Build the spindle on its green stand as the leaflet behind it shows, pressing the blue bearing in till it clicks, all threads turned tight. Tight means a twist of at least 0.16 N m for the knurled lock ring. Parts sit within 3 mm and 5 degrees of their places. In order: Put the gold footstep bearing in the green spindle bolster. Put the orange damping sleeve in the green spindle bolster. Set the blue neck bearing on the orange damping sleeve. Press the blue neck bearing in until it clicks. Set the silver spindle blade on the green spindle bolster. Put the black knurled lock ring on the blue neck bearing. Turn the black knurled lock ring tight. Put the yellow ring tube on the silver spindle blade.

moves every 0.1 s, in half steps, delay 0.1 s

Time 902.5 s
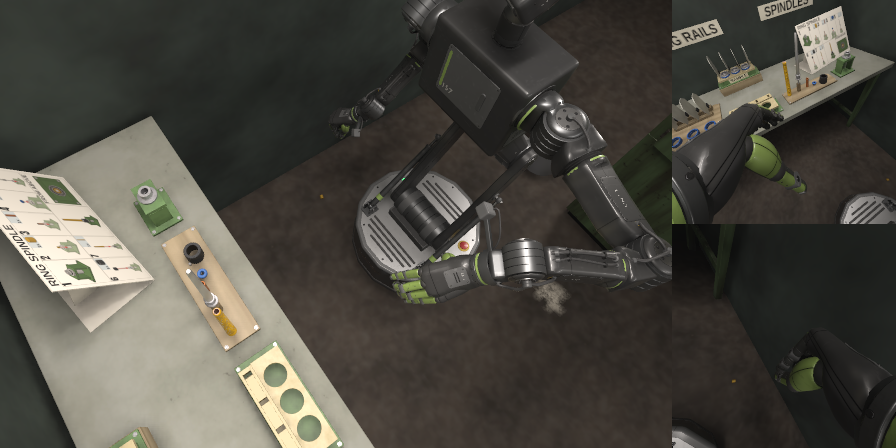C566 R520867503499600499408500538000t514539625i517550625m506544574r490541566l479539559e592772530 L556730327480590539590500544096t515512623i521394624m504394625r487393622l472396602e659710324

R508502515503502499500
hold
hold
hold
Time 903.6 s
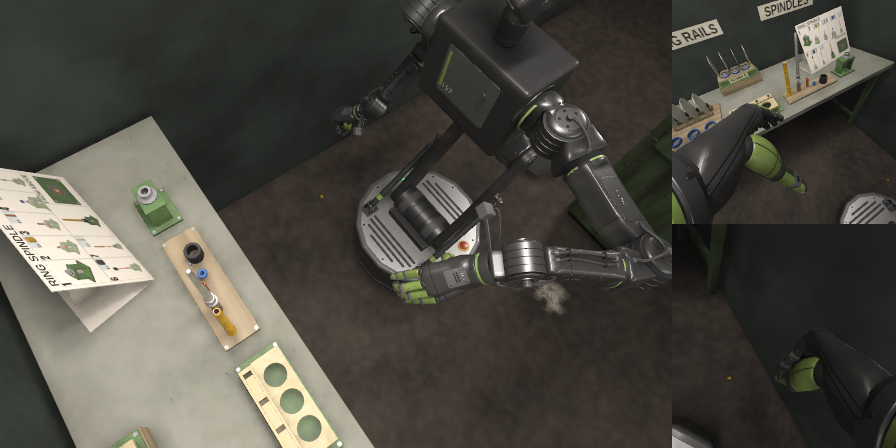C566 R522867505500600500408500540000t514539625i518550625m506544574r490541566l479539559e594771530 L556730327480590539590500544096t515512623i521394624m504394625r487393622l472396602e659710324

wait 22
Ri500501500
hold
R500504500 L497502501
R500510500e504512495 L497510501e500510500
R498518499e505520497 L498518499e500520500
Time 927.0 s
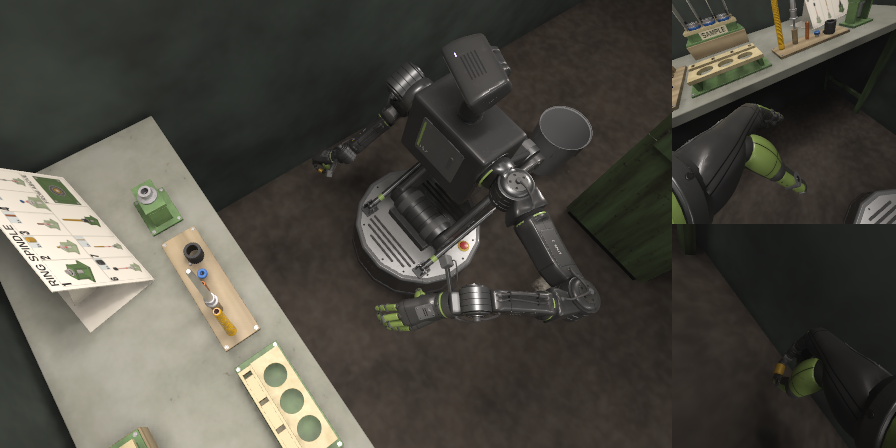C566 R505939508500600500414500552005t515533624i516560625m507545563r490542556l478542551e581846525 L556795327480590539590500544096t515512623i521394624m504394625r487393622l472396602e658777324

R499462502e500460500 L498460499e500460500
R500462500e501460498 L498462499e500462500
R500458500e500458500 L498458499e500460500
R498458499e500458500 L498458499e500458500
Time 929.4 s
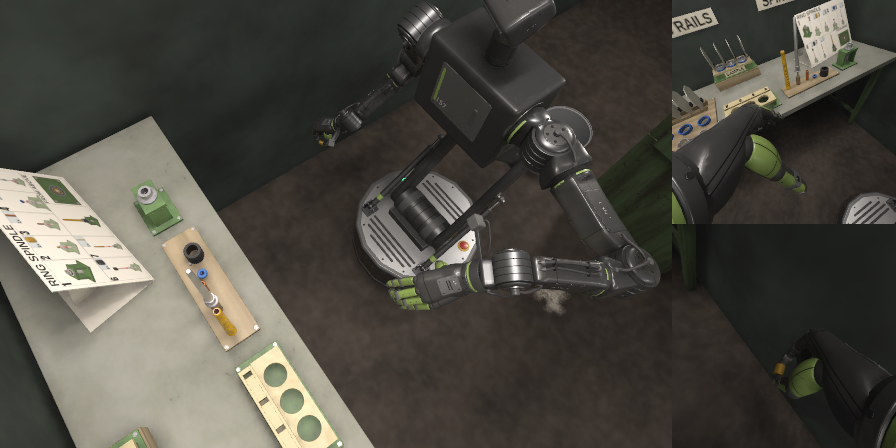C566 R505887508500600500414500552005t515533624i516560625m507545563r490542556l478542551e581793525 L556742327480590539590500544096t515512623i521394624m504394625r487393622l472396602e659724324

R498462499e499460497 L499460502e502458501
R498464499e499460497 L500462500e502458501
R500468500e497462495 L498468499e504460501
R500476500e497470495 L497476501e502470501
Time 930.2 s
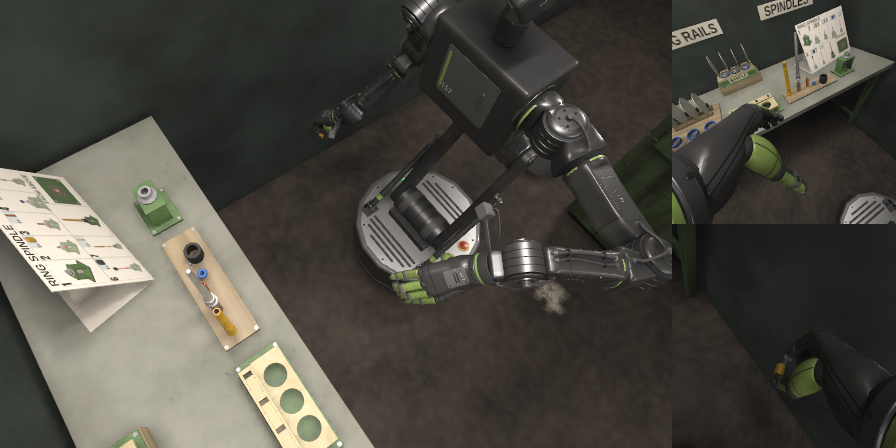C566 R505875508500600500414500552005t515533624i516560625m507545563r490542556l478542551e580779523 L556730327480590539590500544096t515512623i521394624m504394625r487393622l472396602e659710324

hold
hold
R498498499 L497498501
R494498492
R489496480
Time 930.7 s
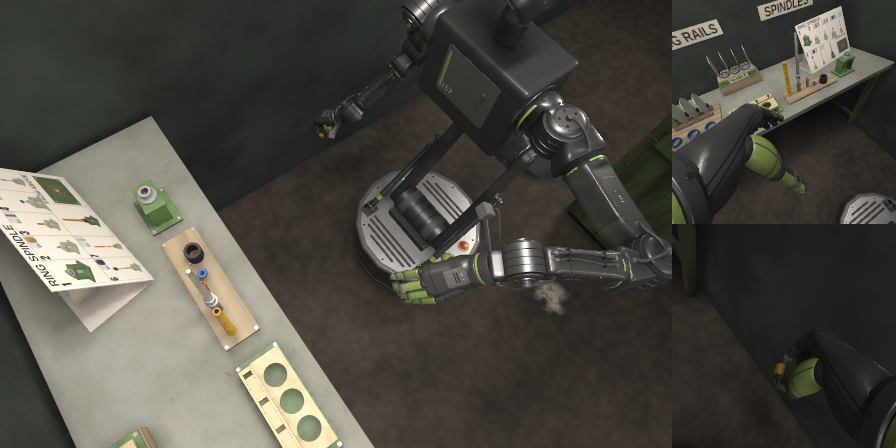C566 R504874508500600500414500552005t515533624i516560625m507545563r490542556l478542551e580779524 L556730327480590539590500544096t515512623i521394624m504394625r487393622l472396602e659710324

R485494468500502500500e485508487
R478492456e476510484
R470490442e469514478
R467486431e467518471
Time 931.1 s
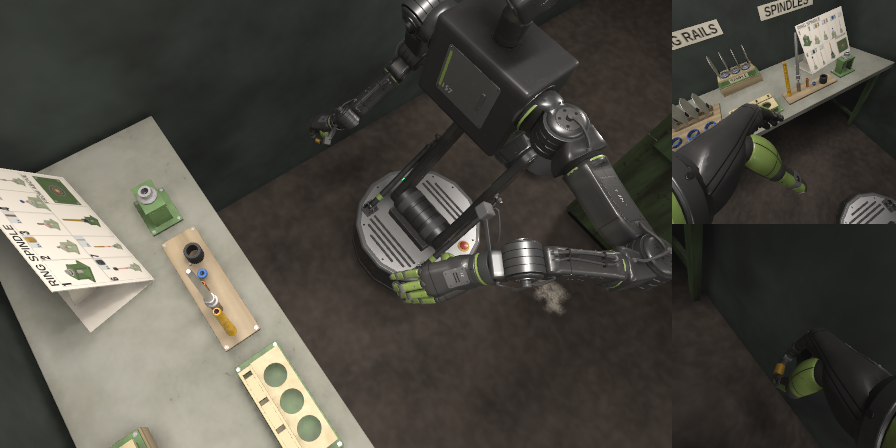C566 R501873502500600500415500553005t515533624i516560625m507545563r490542556l478542551e577781521 L556730327480590539590500544096t515512623i521394624m504394625r487393622l472396602e659710324

R463482422e460518467
R460476412e454516461
R459470404e446516456
R458466397498498499500e441514453
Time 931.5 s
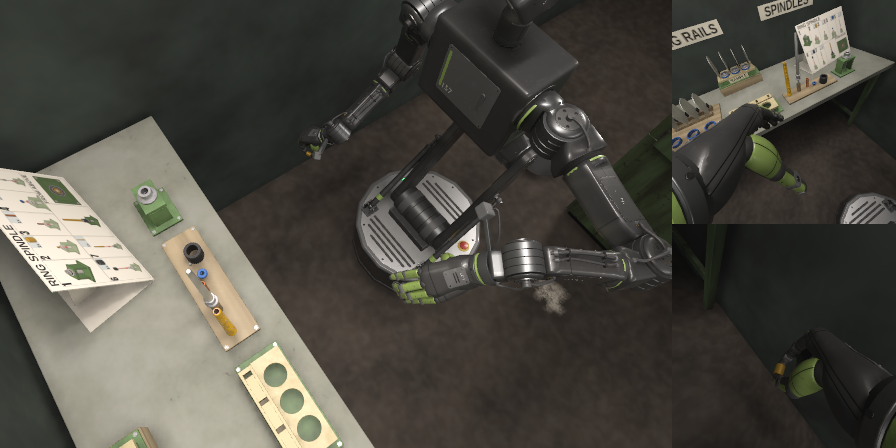C566 R493870485500600501415500553005t515533624i516560625m507545563r490542556l478542551e568785513 L556730327480590539590500544096t515512623i521394624m504394625r487393622l472396602e659710324

R458460391e437510447
R458450386500496500500e432504443
R461442383500494500500e428500440
R464436380500494500500e425492437
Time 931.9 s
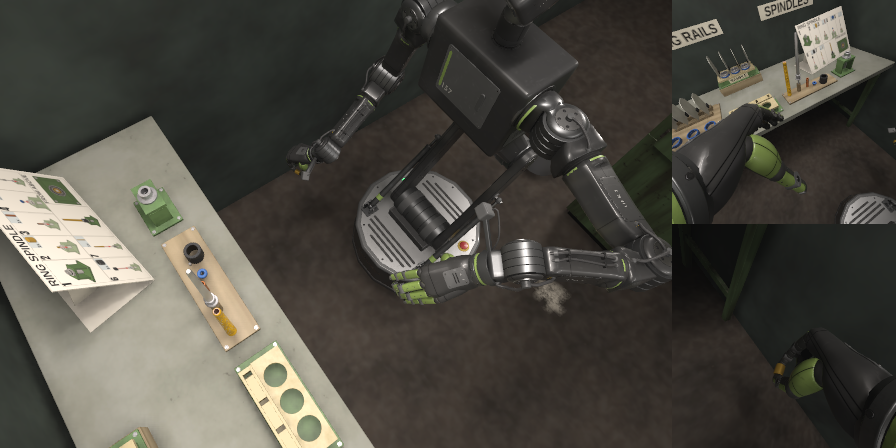C566 R483860458500600501414500551005t515533624i516560625m507545563r490542556l478542551e554787502 L556730326480590539590500544096t515512623i521394624m504394625r487393622l472396602e659710324

R468430379498494499500e422486434
R473422383498492499500e422478434
R479414385500490500500e422470434
R484408388500488500500t503512497e422460434
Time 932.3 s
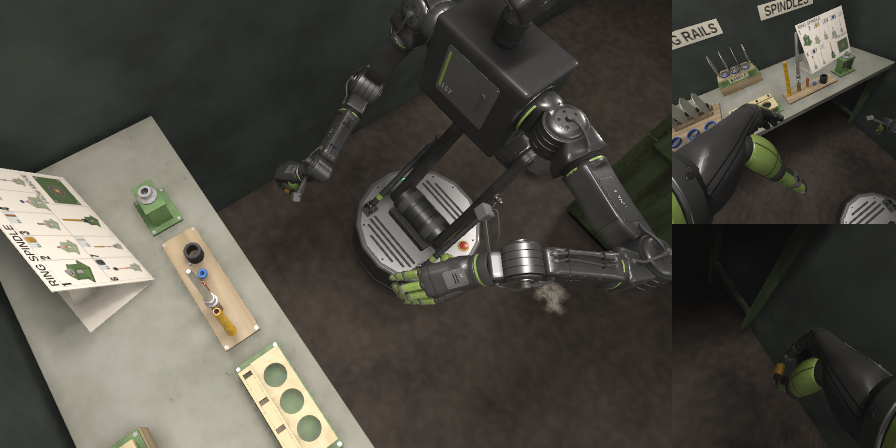C566 R476844431500600501411500546005t515533624i516560625m507545563r490542556l478542551e538784488 L556730326480590539590500544096t515512623i521394624m504394625r487393622l472396602e659710324

R491404395498486499500e425452437
R496402403498486499500e428444440
R502398413498484499500e431438445
R506396425498484499500t500512496e431432452
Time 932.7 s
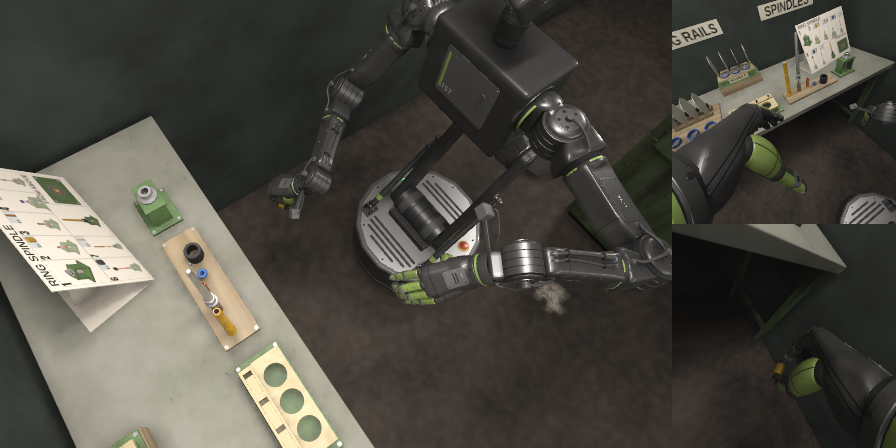C566 R474823408500600501407499537005t517533624i516561625m507545563r490542556l478542551e521774474 L556730326480590539590500544096t515512623i521394624m504394625r487393622l472396602e659710324

R510398440501484498500e435426461
R512400455501486498500e439420469
R511402472498488499500e441416482
R509408490498490499500e445416496
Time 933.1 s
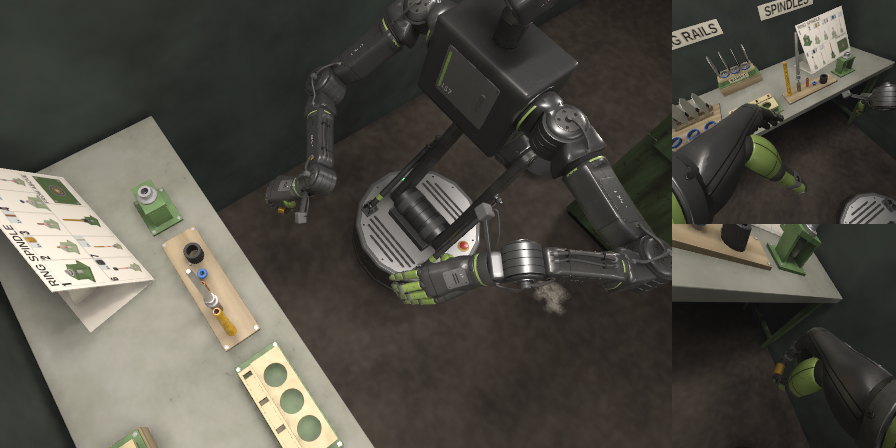C566 R476802396500600501404500527005t516533624i516561625m507545563r490542556l478542551e507758465 L556730326480590539590500544096t515512623i521394624m504394625r487393622l472396602e659710324

R505416510500494500500e450416507
R499424523e455418516
R494430534e459420525
R491436541501502498500e465424531
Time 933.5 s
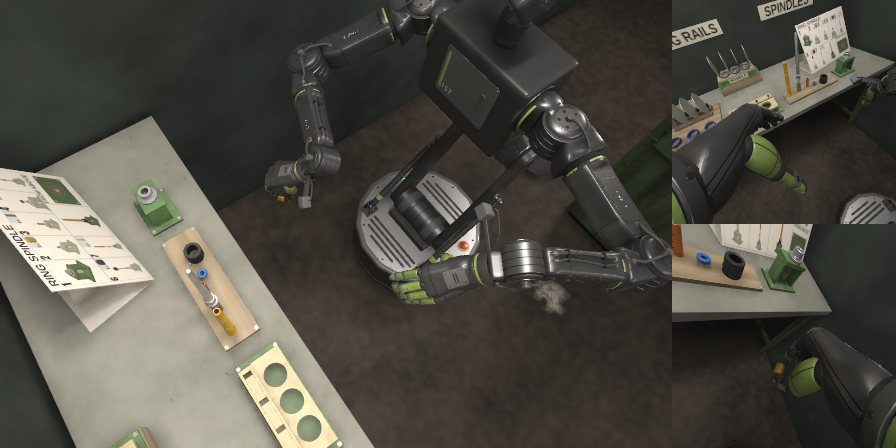C566 R477784398499600500403499524005t516533624i516561625m507545563r490542556l478542551e496740467 L556730326480590539590500544096t515512623i521394624m504394625r487393622l472396602e659710324

R490444545501506498500e474432532
R488450545500506500500e480438531
R488456545500506500500e485450535
R490462541501508498500e489456528
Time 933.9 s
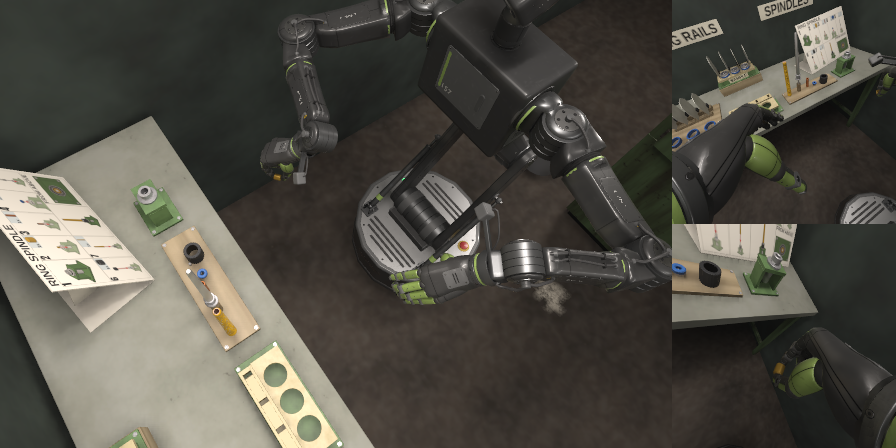C566 R474772407499600500404499527005t516533624i516561625m507545563r490542556l478542551e489725474 L556730326480590539590500544096t515512623i521394624m504394625r487393622l472396602e659710324

R491468535501508498500e493462523
R496474528500506500500e495474522
R496480520e497482516
R498490514500502500500e498486506
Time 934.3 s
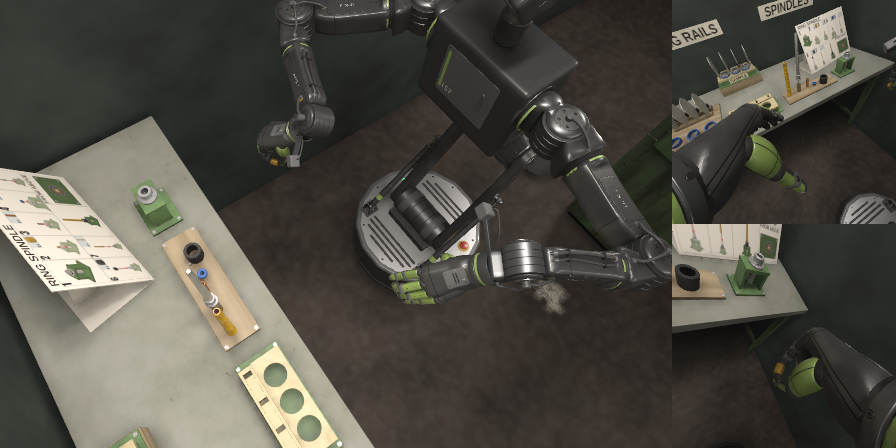C566 R473766414500600500405500532005t516533624i516561625m507545563r490542556l478542551e487716480 L556730326480590539590500544096t515512623i521394624m504394625r487393622l472396602e659710324

R500494508e499492502
hold
hold
hold
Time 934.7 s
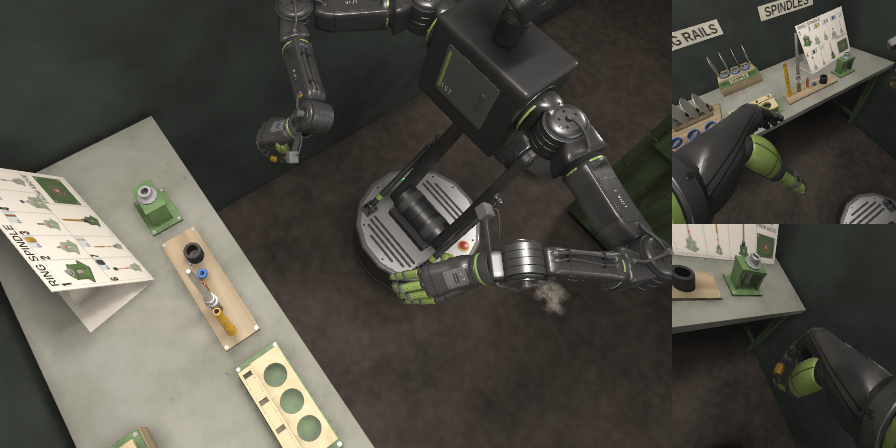C566 R473765415500600500405500533005t516533624i516561625m507545563r490542556l478542551e487715482 L556730326480590539590500544096t515512623i521394624m504394625r487393622l472396602e659710324

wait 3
R501496504
hold
R501496504
hold
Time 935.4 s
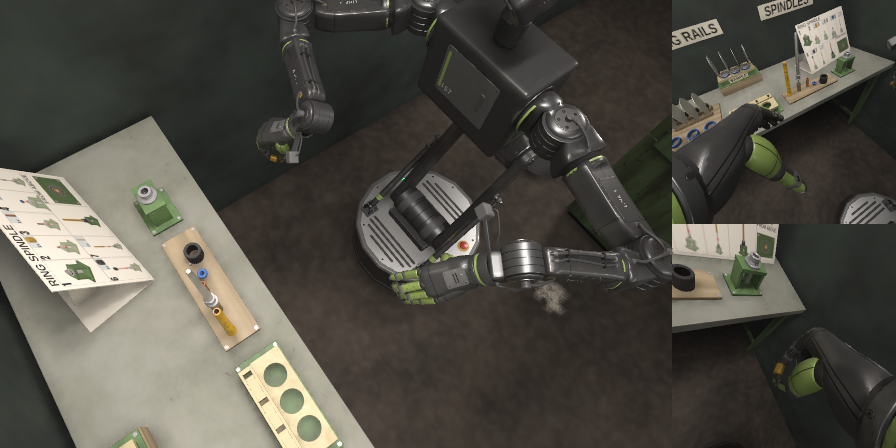C566 R473765415500600500405500532005t516533624i516561625m507545563r490542556l478542551e487715482 L556730326480590539590500544096t515512623i521394624m504394625r487393622l472396602e659710324

R501498503t500511497i502488496
hold
B505500500
B514501500
B523502500
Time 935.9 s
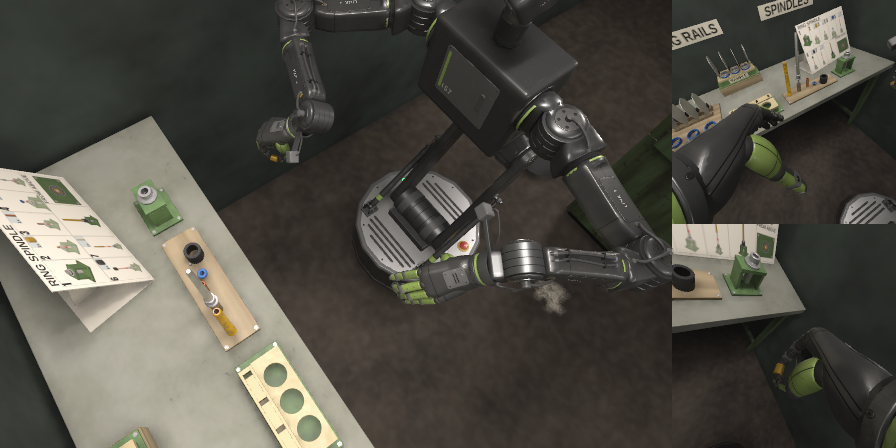C566 R473765415500600500405500533005t515532624i516560625m507545563r490542556l478542551e487715482 L556730326480590539590500544096t515512623i521394624m504394625r487393622l472396602e659710324

B532502500
B539503501
B545503501
B550503500
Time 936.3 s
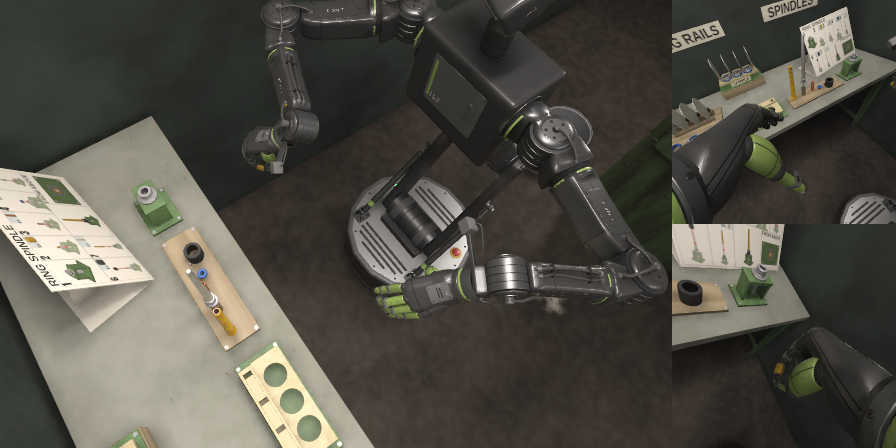C566 R465765408500600500405500532005t515532624i516560625m507545563r490542556l478542551e477715473 L547730319480590539590500544096t515512623i521394624m504394625r487393622l472396602e649710315

B553503500
B556504501
B556504501
B556504500
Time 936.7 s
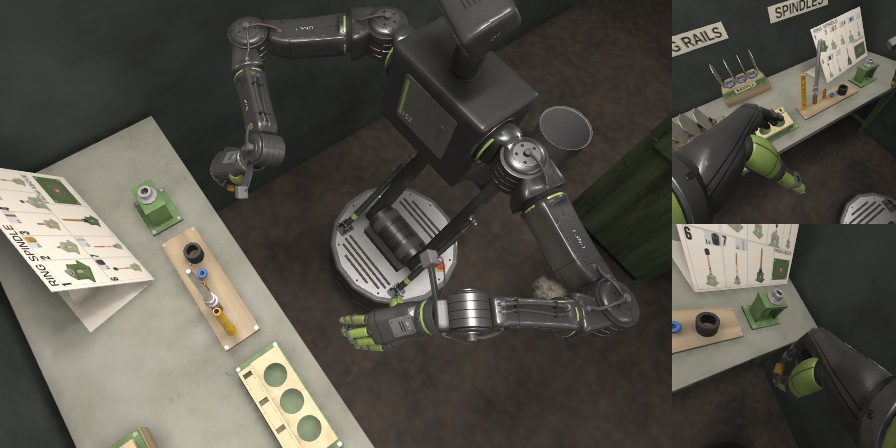C566 R447765393500600500405500532005t515532624i516560625m507545563r490542556l478542551e459715458 L530730304480590539590500544096t515512623i521394624m504394625r487393622l472396602e631710300

B553504500
B550503501
B544503501
B538503500
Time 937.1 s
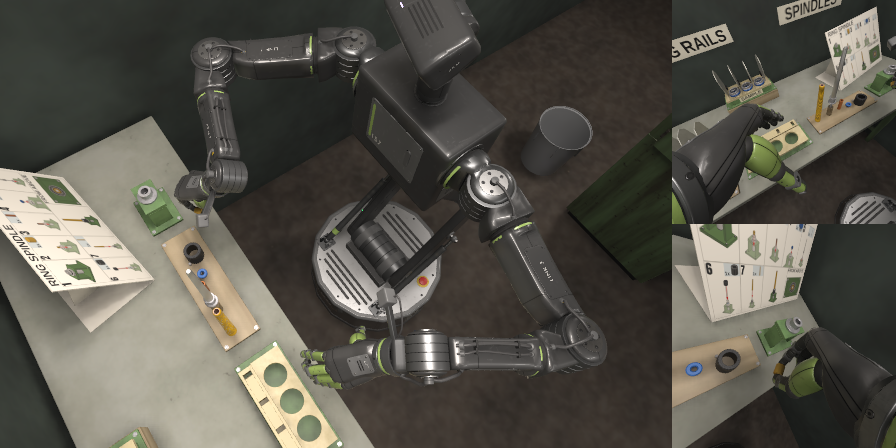C566 R427765375500600500405500532005t515532624i516560625m507545563r490542556l478542551e441715442 L510730286480590539590500545096t515512623i521394624m504394625r487393622l472396602e614710285

B530502500
B522501500
B513501500
B505501500
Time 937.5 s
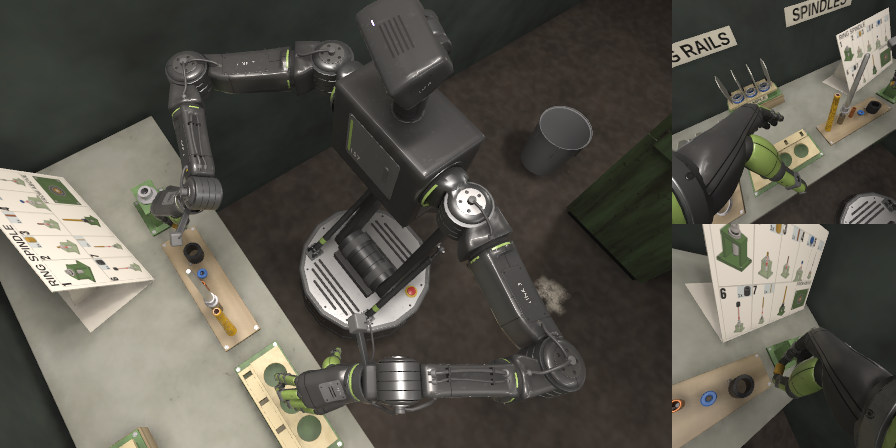C566 R417765366500600500405500532005t515532624i516560625m507545563r490542556l478542551e430715433 L500730278480590539589500545096t515512623i521394624m504394625r487393622l472396602e603710276

hold
hold
hold
hold
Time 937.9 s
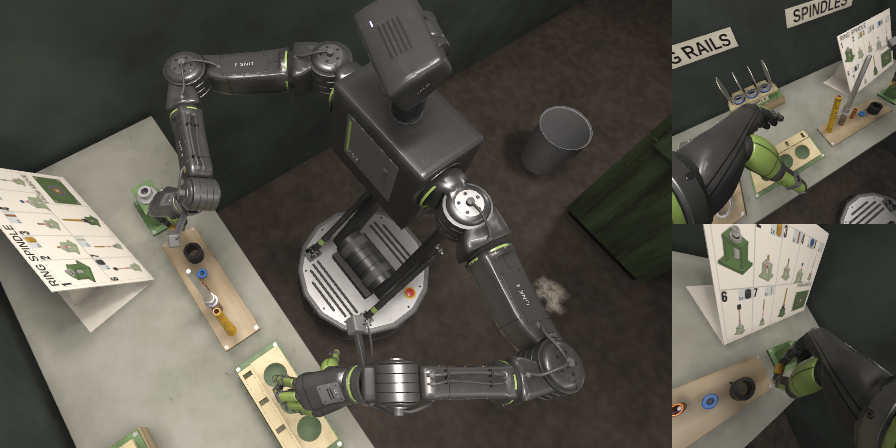C566 R416765365500600500405500532005t515532624i516560625m507545563r490542556l478542551e429715432 L499730277480590539589501545096t515512623i521394624m504394625r487393622l472396602e603710275

hold
hold
hold
R499500502
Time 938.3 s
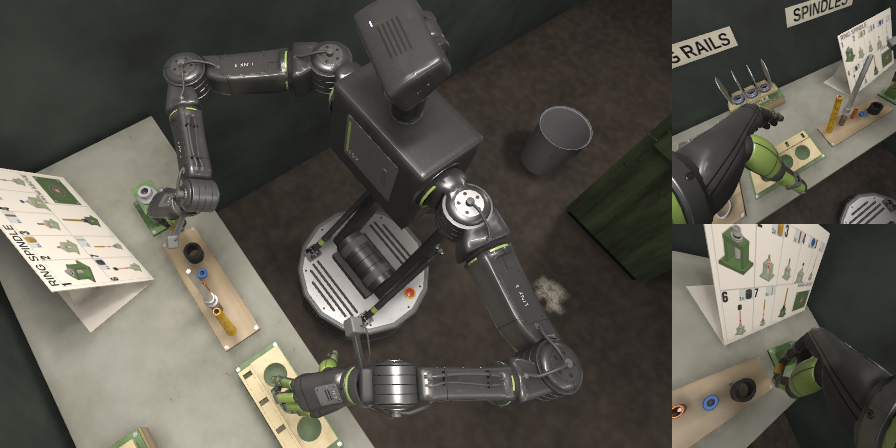C566 R415765365500600500405500532005t515532624i516560625m507545563r490542556l478542551e429715432 L498730277480590539589500545096t515512623i521394624m504394625r487393622l472396602e602710275

R481516494500506500500
R461538486500514500500 L499498502
R445554476499520502500
R437562474499522502500
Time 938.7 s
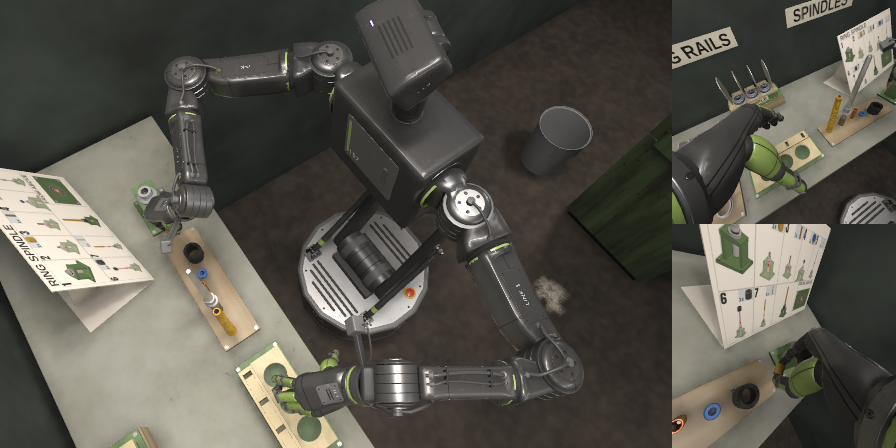C566 R411769363500600500407500537005t515532624i516560625m507545563r490542556l478542551e430717429 L499730277480590539589500545096t515512623i521394624m504394625r487393622l472396602e602710275

R443568476497518501500
R452572481497514501500e514532456
R467574485499508502500e515530465
R482570492
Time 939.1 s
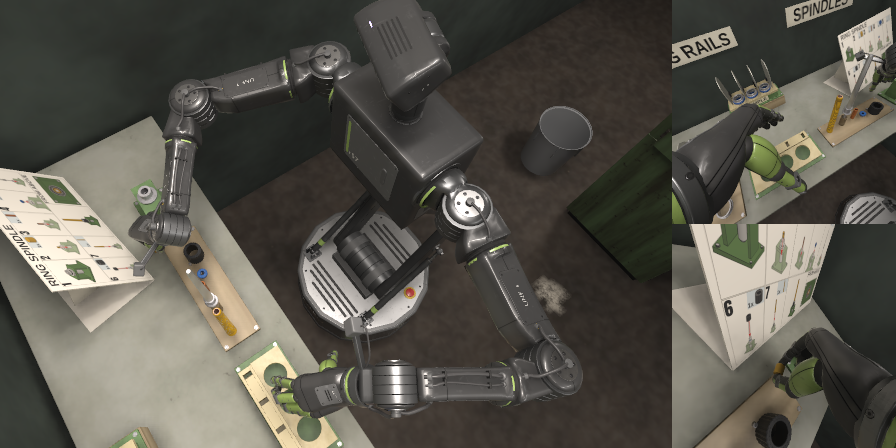C566 R398784358500600500413500550005t515532624i516560625m507545563r490542556l478542551e432724420 L498730277480590539589500545096t515512623i521394624m504394625r487393622l472396602e602710275

R491554495
R494536498
R497524501
R501516503t501509497i501491497
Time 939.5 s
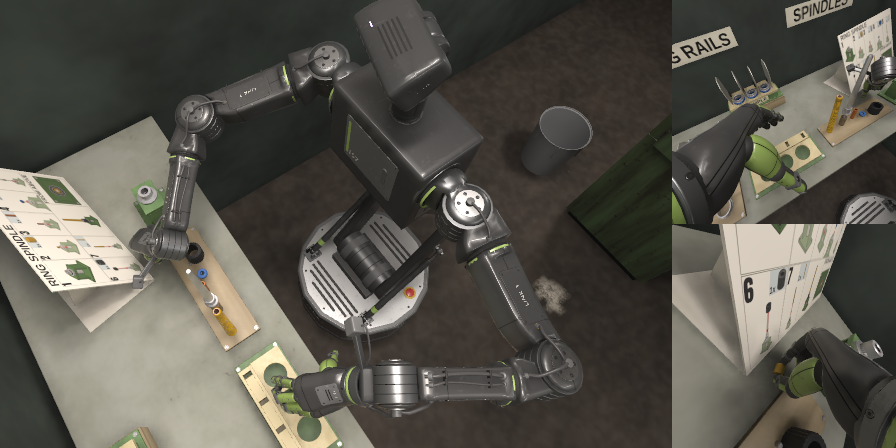C566 R395796356499600500414499551005t515532624i516560625m507545563r490542556l478542551e435730415 L498730277480590539589500545096t515512623i521394624m504394625r487393622l472396602e602710275

R501506503t500503499i500497499
Rt500499500i500501500
Rt500497500i500503500
Rt500495500i500505500
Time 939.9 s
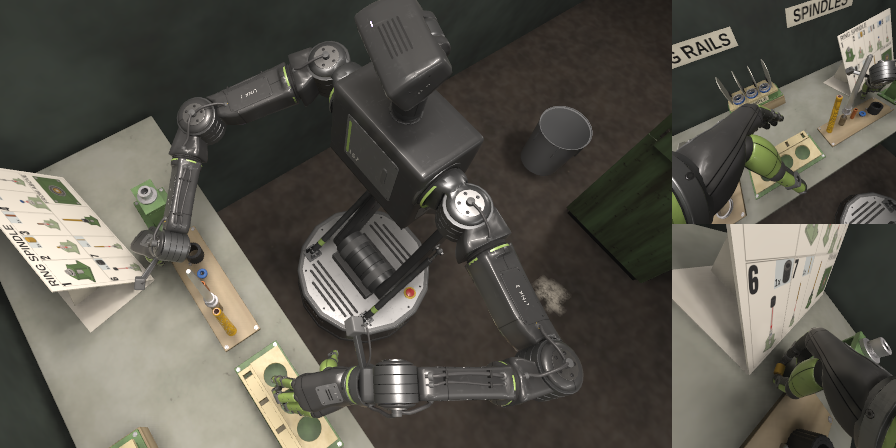C566 R395799356499600500414499551007t515531624i516562625m507545563r490542556l478542551e435731415 L499730277480590539589500545096t515512623i521394624m504394625r487393622l472396602e602710275

Rt500492500i500507500m500498503r500500503l500500503
Rt500492500i499507500m500499503r500499504l500499503
Rt500493500i499506500m500499508r500498507l501498506
Rt500496501i499504500m500499507r500500504l500499503
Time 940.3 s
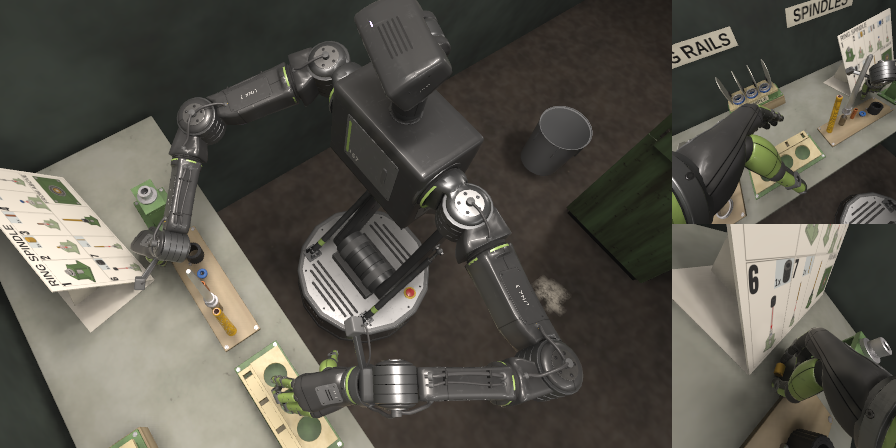C566 R395799356499600500414499551015t515526624i516568625m507544565r490542559l478541553e435731415 L498730277480590539589500545096t515512623i521394624m504394625r487393622l472396602e602710275

Rt500499500i500502500m500500507r500499505l500499505
Rt501506499i501494499m500500503l500499502
Rt501512498i502488498m500501498r500500499l501500499
Rt501513498i502487498m500500497r500500497
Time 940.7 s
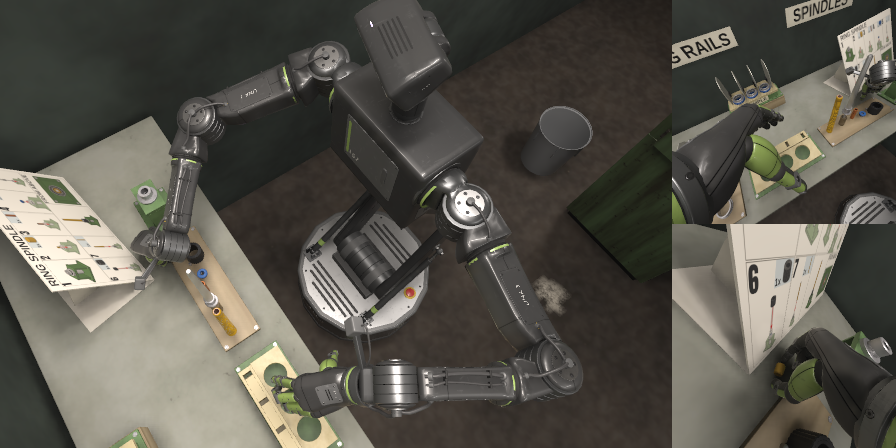C566 R395799356499600500414499551018t515524624i515570625m507543573r490540565l478539559e435731415 L498730277480590539589500545096t515512623i521394624m504394625r487393622l472396602e602710275

Rm500500497l501501497
R501496503t499492502i498508502m499500502r500500502l500500502
R501480503t499490502i498509502r500500502l500500502
R499462502t499490501i498509501m500500502r500500502
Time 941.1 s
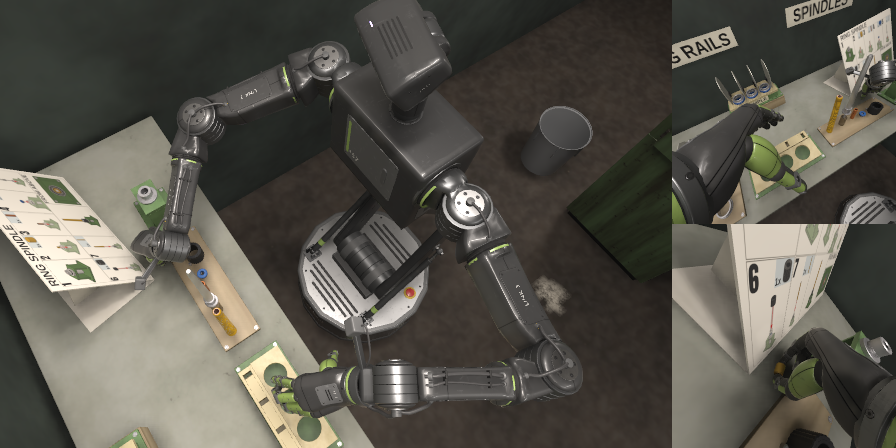C566 R395799356499600500414499550011t515529624i516566625m506543572r490540564l479540557e435731415 L498730277480590539589500545096t515512623i521394624m504394625r487393622l472396602e602710275

R499460502502492501500t500497500i500502500m500500502r500500502l500500501
R502472501506482502500t500501500i500499500
R502486501510474503500i500498500
R500494500511470504500l500499501e496486505
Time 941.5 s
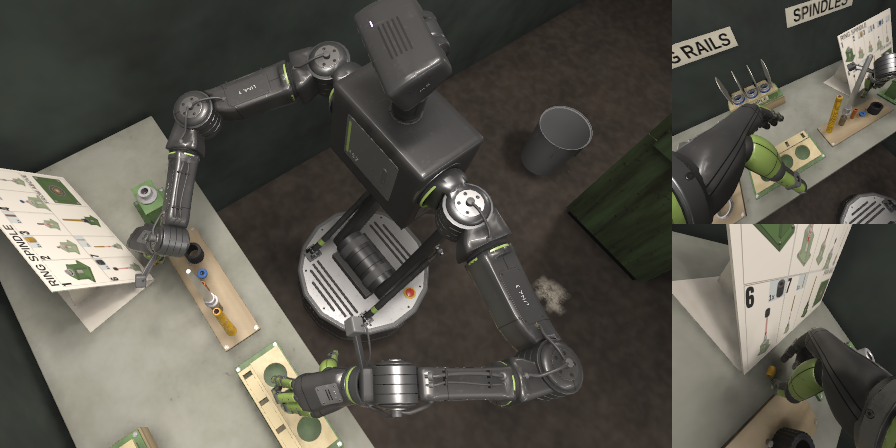C566 R396792356498600502411498545019t515523624i515570626m506543574r490540566l479540559e434728417 L498730277480590539589500545096t515512623i521394624m504394625r487393622l472396602e602710275

R502498501511466504500
R502498501511466504500
R502500501511468504500
R502498501511468504500
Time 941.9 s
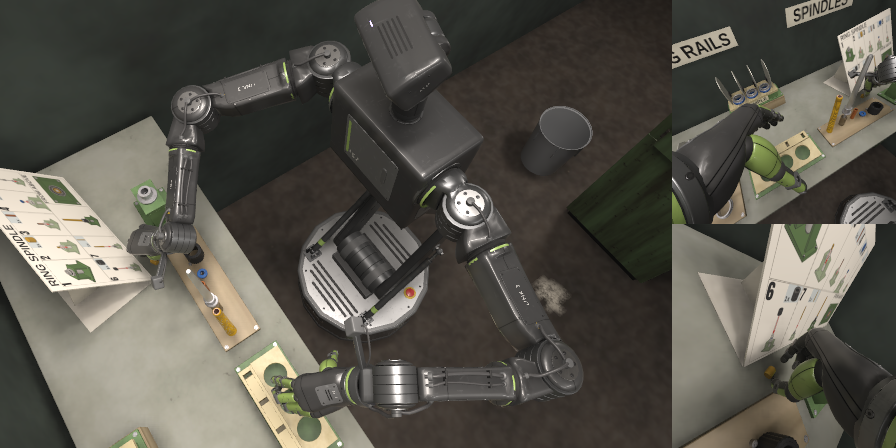C566 R395792356494599511402492518017t515524625i515570626m506543574r490540566l478539560e433726419 L498730277480590539589500545096t515512623i521394624m504394625r487393622l472396602e602710275

R502498501514466502500
R503498499512466502500
R502500501511466504500
R501500503511468504500e495484509
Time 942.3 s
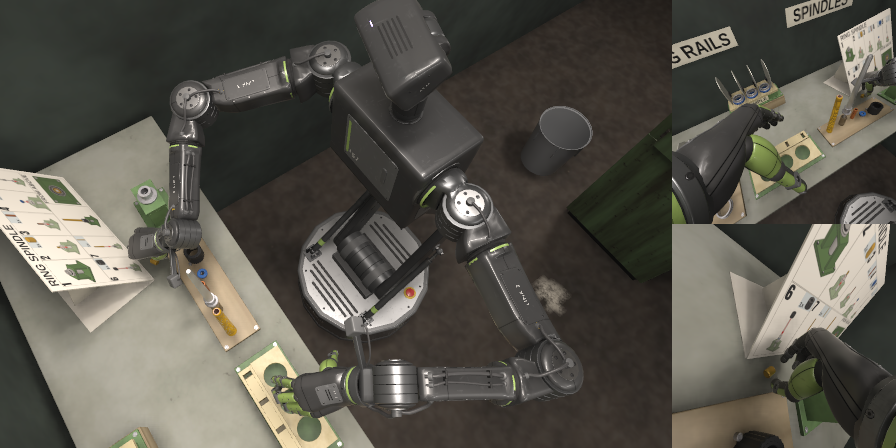C566 R396792355489598518401490495017t515524625i515570626m506543574r490540566l478539560e432724421 L498730277480590539589500545096t515512623i521394624m504394625r487393622l472396602e602710275

R504498501511468504500
R504498501511466504500
R504500501511466504500
R502498501511468504500
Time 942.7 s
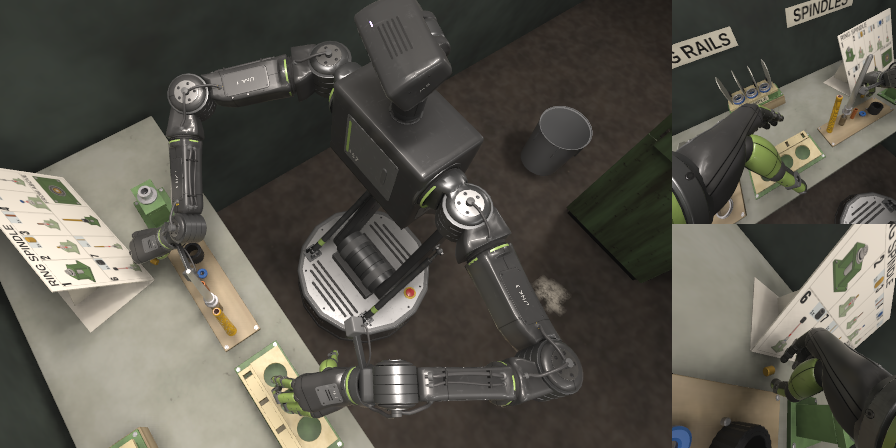C566 R396792355480595524407489466017t515524625i515570626m506543574r490540566l478539560e431721424 L498730277480590539589500545096t515512623i521394624m504394625r487393622l472396602e602710275

R502498501511468504500
R501500503511466504500
R501500503511466504500
R504498501512468502500
